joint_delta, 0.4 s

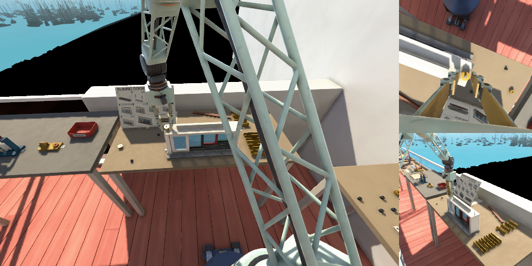R joints -27 37 100 0 43 -167, 728 351 216, 0 0 -100, -24 97 0, 38. Torso joints 149. Base. Camera 62 205 783, 72 -5 -69, -7 -100 0

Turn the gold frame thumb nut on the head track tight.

R500500500500499487462 B500500500
